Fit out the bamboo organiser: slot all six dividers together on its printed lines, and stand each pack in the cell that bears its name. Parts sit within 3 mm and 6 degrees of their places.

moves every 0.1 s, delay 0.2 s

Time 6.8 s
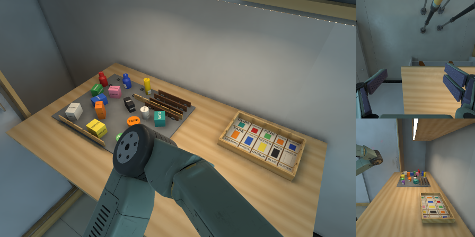C546 R534617236500600500416500554120e485583307

hold
B504500502
B514501508
B529502516
B542503523
B553503528
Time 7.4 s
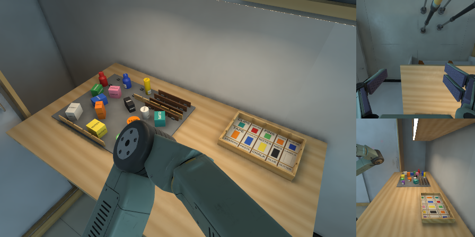C546 R535616240500600500415500552120e485583309

B560504532
B561504533
B559504532
B556504531
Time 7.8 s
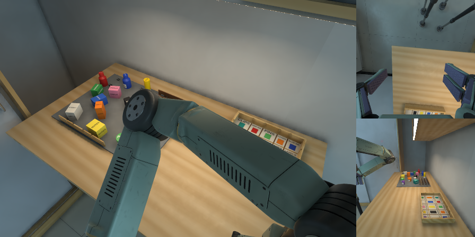C546 R541617270500600500411500545120e485583333

B548504527
B536502520
B522501512
hold
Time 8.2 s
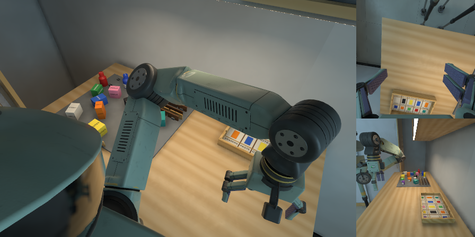C546 R543617301500600499407500537120e482583359

hold
hold
hold
hold
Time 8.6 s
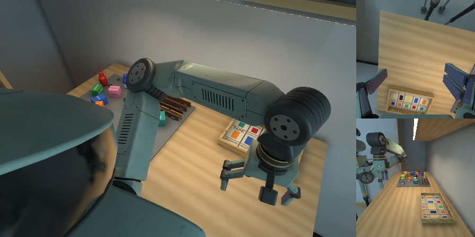C546 R543616304500600500407500536120e481583365

hold
R499500501
R497501508500498500500
R493502516500496500500
R487504528500493500500
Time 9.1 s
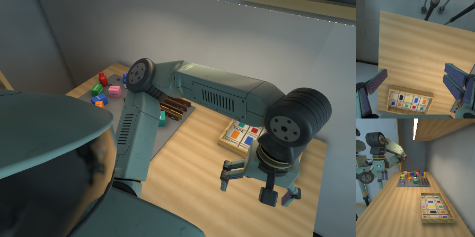C546 R543617305500600500407500536120e481583365

R482505539500490500460
R478506545500488500460e456515507
R476506548500487500460e447504498
R475506549500487500460e447504495
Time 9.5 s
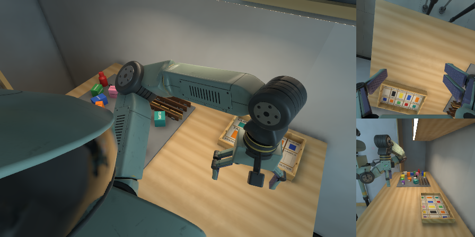C546 R539618316500600500404500527120e471587368

R475506548501488501460e451500490
R474507549501487501460e452498487
R473506547501487500460e459503488
R472506547500487500460e461502486
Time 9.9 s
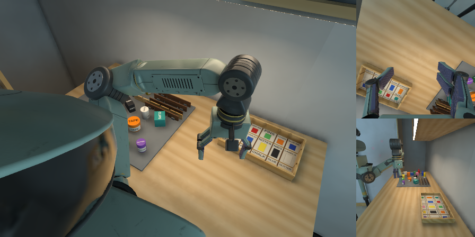C546 R529621337500600499400500508093e449590367

R472507547500487500460e464496482
R472506545501487501460e471499485
R470506545501486501461e475506489
R469507545501486500500e477509490
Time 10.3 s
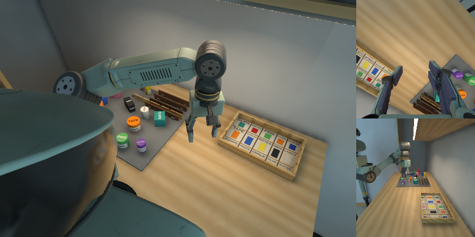C546 R517624358500600499401500489057e431590362

R468507545501486500500e479506489
R469506544501487500500e482494485
R469506543501487500500e486491486
R467506543501486501500
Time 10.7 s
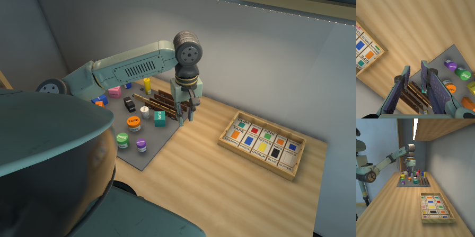C546 R505627378500600499405500469021e421593357

R466507544501486501500
R467507544501486500500
R468507543501487500500
R467507544501486500500
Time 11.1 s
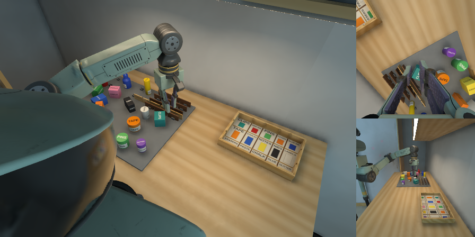C546 R491629397500600499413500450018e416592353

R468507543501486500500
R468507544501486501500
R468507544501487501500
R469507543501487500500
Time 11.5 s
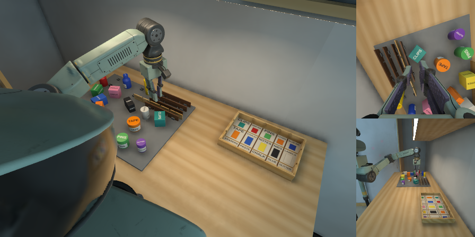C546 R477632415501600499425500434018e415595354

R471507540501488500500
R475507535501489501500
R482509527501492501500
R490510516501495501500
